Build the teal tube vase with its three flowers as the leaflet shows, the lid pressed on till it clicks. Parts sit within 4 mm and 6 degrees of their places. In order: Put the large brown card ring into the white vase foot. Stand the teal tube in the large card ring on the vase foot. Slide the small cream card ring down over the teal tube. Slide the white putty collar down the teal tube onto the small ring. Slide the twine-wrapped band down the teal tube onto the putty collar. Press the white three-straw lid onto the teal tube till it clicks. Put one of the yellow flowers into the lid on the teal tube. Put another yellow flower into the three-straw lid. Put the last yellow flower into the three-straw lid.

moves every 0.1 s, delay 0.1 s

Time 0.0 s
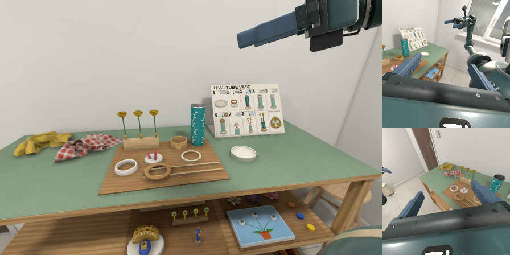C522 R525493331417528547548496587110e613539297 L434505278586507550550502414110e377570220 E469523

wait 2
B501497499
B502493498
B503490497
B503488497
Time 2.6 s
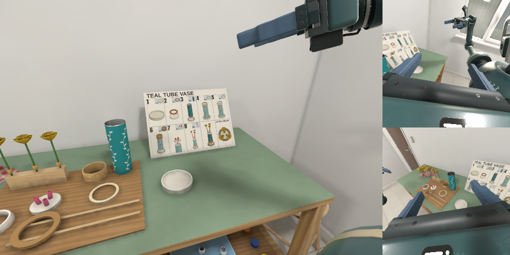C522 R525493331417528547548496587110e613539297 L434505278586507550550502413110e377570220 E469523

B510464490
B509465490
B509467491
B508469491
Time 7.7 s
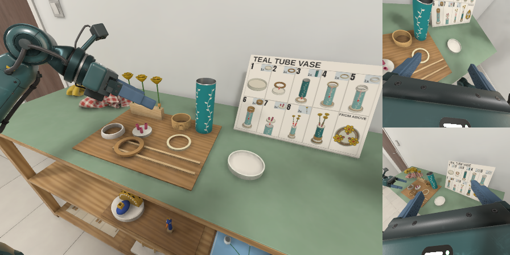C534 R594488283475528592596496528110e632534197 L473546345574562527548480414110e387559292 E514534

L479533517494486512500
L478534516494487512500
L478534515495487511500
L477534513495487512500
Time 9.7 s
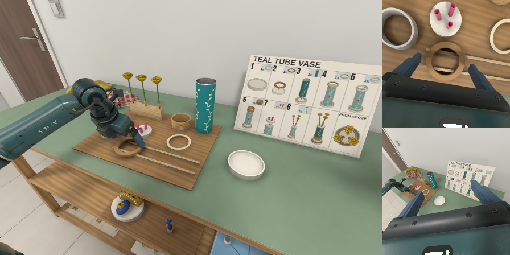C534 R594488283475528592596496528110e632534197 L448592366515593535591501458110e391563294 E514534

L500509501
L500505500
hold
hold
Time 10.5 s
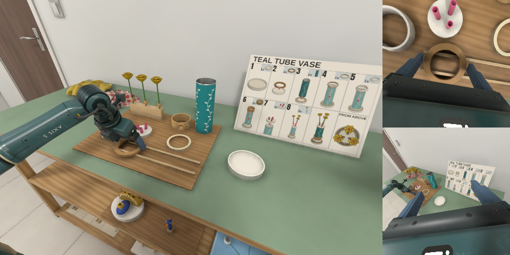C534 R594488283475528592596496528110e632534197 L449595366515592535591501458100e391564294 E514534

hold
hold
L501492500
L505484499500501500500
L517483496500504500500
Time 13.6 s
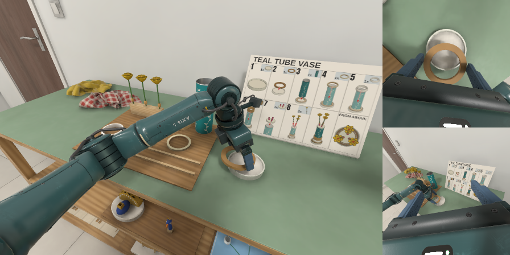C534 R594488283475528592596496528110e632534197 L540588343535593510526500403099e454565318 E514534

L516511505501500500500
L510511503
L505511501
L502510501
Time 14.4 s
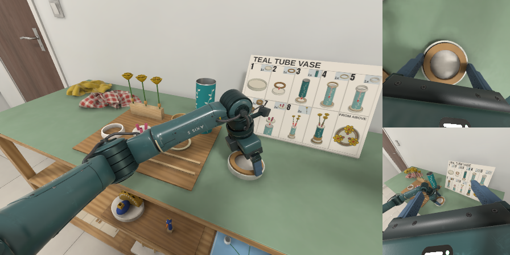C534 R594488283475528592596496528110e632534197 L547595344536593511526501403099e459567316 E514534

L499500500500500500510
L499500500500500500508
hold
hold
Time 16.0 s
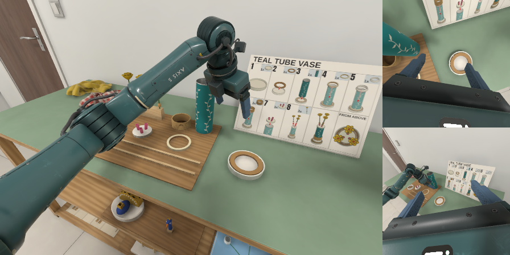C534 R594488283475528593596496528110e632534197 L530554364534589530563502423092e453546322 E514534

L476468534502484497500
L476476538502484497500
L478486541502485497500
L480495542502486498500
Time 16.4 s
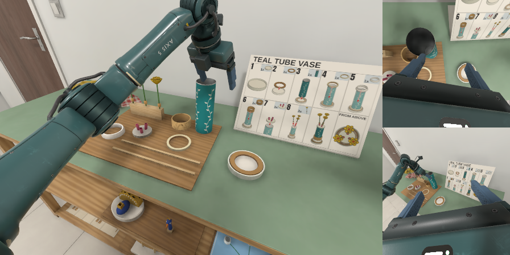C534 R594488283475528593596496528110e632534197 L520543380530587540580500440092e452537322 E514534

L485501536502488499500
L491504525502492499500
L495503515502496499500
hold
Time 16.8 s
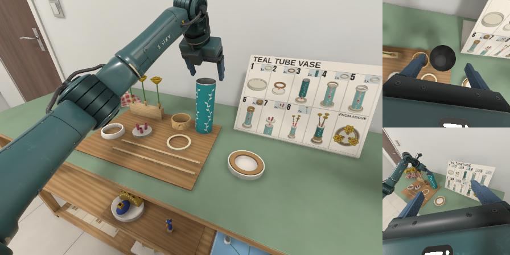C534 R594488283475528593596496528110e632534197 L515543392526585545587500450092e454534321 E514534

hold
hold
L500501500
hold
L500502500
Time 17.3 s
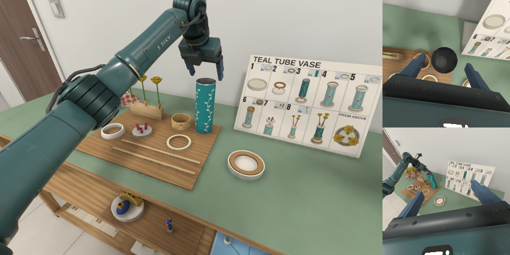C534 R594488283475528592596496528110e632534197 L515543392526585546587500450092e454535321 E514534

L501509503
L502517506501499500500
L504525509502499499500
L504528511
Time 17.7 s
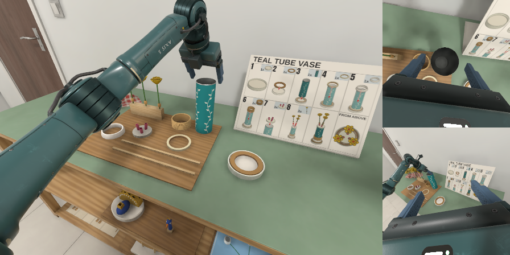C534 R594488283475528592596496528110e632534197 L516549394526585547587500451092e454538322 E514534

L504525510
L505520508
L504515508
L503513507
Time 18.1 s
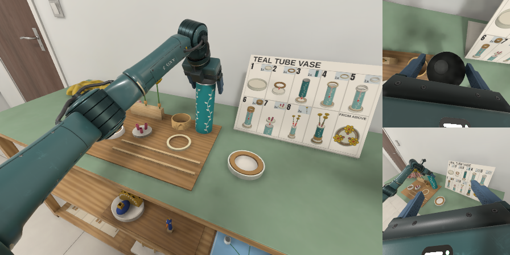C534 R594488283475528592596496528110e632534197 L517559398526584547587500451092e456542322 E514534

L502508504
L501502501501500500500
hold
L500500500500500500470
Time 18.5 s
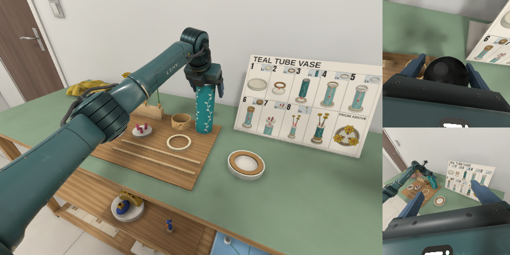C534 R594488283475528592596496528110e632534197 L518561399527584548587500451092e456543321 E514534

hold
hold
hold
hold
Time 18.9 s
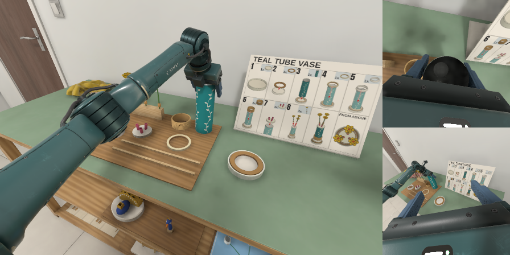C534 R594488283475528592596496528110e632534197 L518561399526584547587500451069e456542321 E514534

hold
hold
L500500500500500500494
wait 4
L501491498
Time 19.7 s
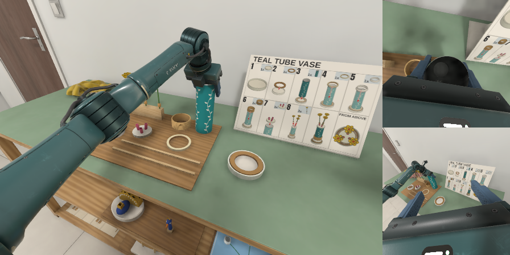C534 R594488283475528592596496528110e632534197 L518561399527584547587500451067e456542321 E514534

L503484495
L511484485500503500500e503498499
L520489473500507500500e501505500
L525491463500510500500e499509500
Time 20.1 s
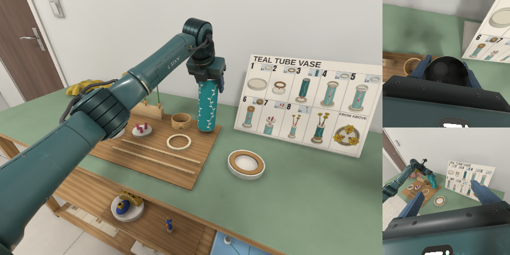C534 R594487283475528592596496528110e632533197 L523555393529584546585500447067e457541321 E514534

L527491455499511500500
L526492450499512501500
L524492449499513501500
L522494447498514500500
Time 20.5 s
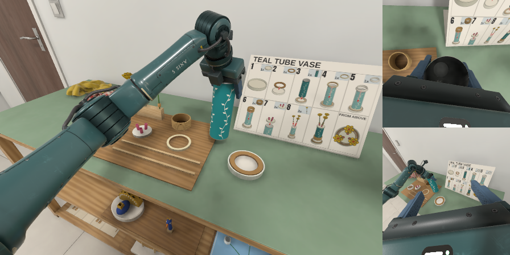C534 R594488283474528592596496528110e632534197 L534552372536584541574501433067e457545321 E514534

L520497447498514500500
L519500450499513501500
L518502453499512501500
L514503464498509500500
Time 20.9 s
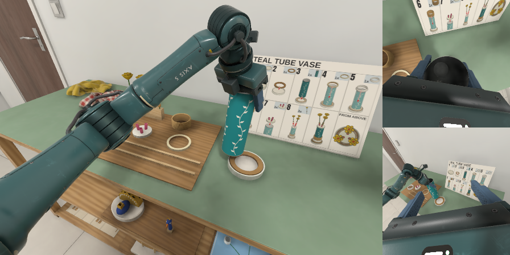C534 R594488283475528592596496528110e632534197 L542551350542585532560501420067e458548321 E514534

L509504477499506500500
L505503489
hold
L500500500
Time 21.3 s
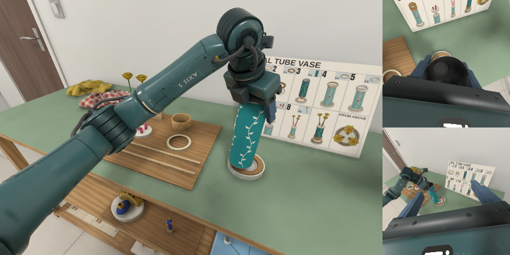C534 R594488283475528592596496528110e632534197 L544552343544585529555500417067e459549320 E514534

hold
L501500500
L505502504
L509505507500500499500
L512508509
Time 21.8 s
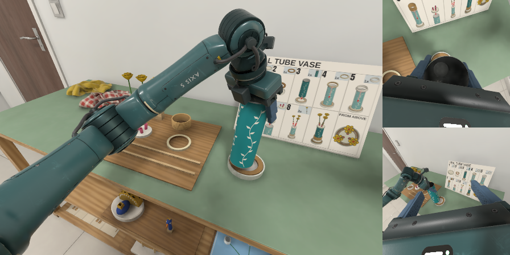C534 R594488283475528592596496528110e632534197 L546553345544585529555500417067e461549320 E514534

L512510508500500499500
L508510505
L503510502501500499500
L501509501
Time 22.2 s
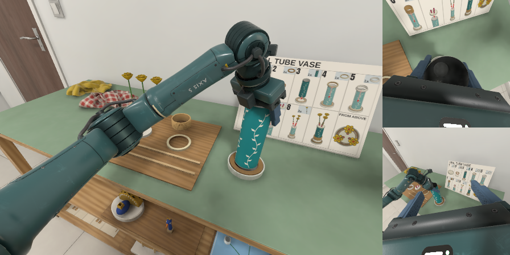C534 R594488283475528592596496528110e632534197 L550558347545584529555499417067e462551320 E514534

L500509500
L500506500
hold
hold
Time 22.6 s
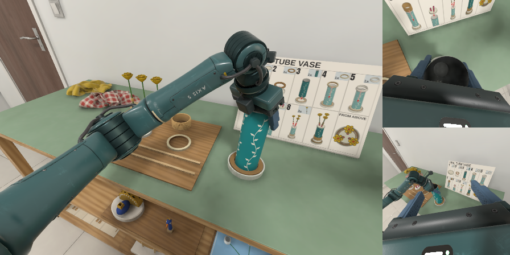C534 R594488283475528592596496528110e632534197 L550560347545584530555499417067e461553320 E514534

L500500500500500500517
hold
hold
hold
hold
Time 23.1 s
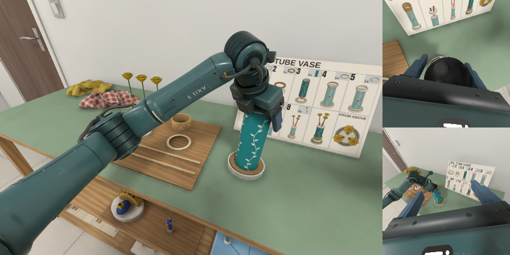C534 R594488283475528592596496528110e632534197 L550560347545584530555499417084e461553320 E514534

hold
L498496499
L495489497
L491479494e500494501
L487471491e498489502
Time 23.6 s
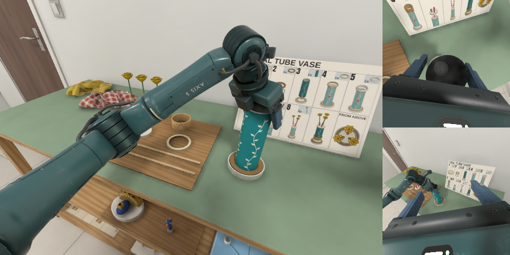C534 R594488283475528592596496528110e632534197 L548555346545584530555500417084e461551320 E514534

L485471490500500500521
L485478491
L482491490501498498500
L476505490504495496500
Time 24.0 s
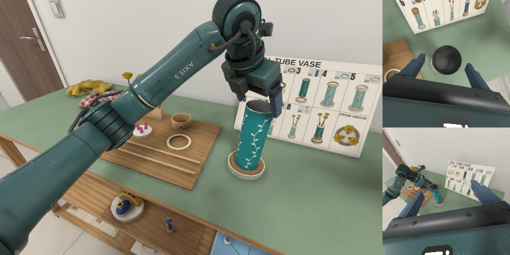C534 R594488283475528593596496528110e632534197 L541546342546583531556500417103e457548321 E514534

L470518494505494495500
L466527501506493494500
L465532510506493494500
L466534516506493495500
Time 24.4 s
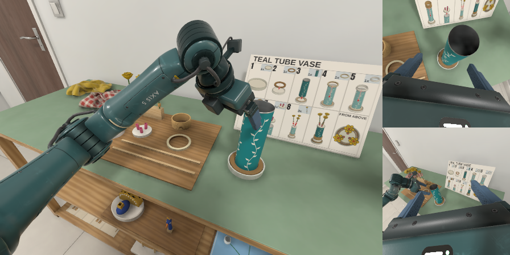C534 R594488283474528592596496528110e632534197 L526556342550575543565501424105e439560319 E514534

L468533521506493495500
L469533524506493495500e461527480
L470531526505494495500e464524478
L469531527505494495500
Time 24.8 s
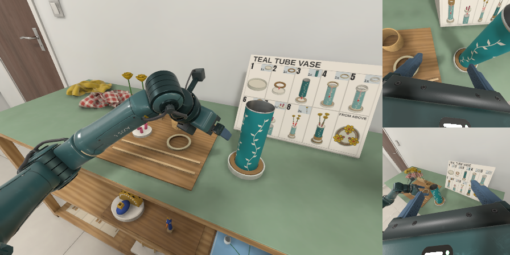C534 R594488283474528592596496528110e632534197 L513571352550567554572502431105e421572311 E514534

L468530526505494495500
L466530526505494495500
L467526524506494495500
L467524521505494495500
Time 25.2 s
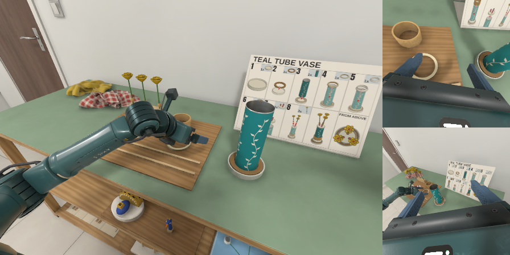C534 R594488283474528592596496528110e632534197 L499583363550559564578501437105e407578300 E514534

L471519516504495496500
L478513510503497497500
L487508506502498498500
hold
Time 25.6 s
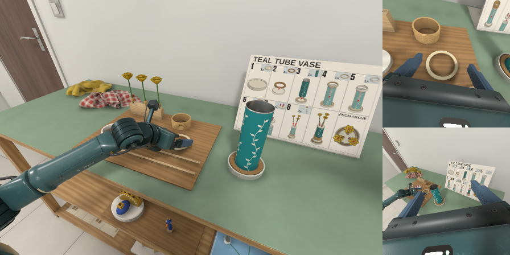C534 R594488283475528592596496528110e632534197 L489589369550553569581500441105e400579293 E514534

hold
hold
L503503503501500500500
L506506507
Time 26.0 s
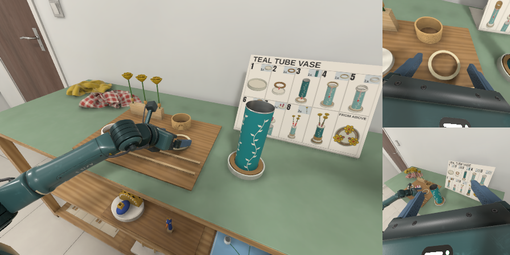C534 R594488283475528592596496528110e632534197 L490590369550552569581500442105e400580293 E514534

L507510509501500500500
L506512508
L504513505
L501511502
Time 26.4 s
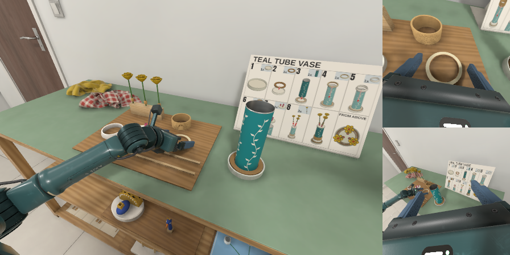C534 R594488283475528592596496528110e632534197 L492594373550552570581501442105e404582294 E514534

L500506500
hold
L500500500
L500500500501500500478
hold
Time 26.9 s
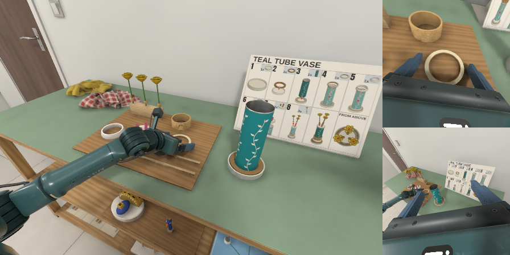C534 R594488283475528592596496528110e632534197 L492596373550552570581501442105e404583293 E514534

L500500500500500500500
hold
hold
hold
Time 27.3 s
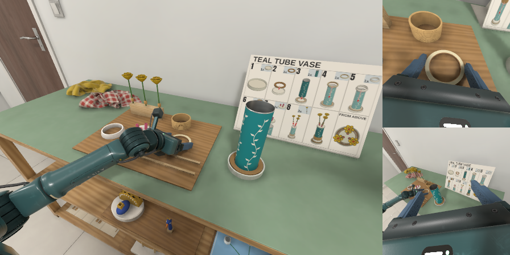C534 R594488283475528592596496528110e632534197 L492596373550551570581501442088e404583293 E514534

L500500500500500500494
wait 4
L500492500
L503482499500501500500
L511470495500506500500
L519463490499512500500
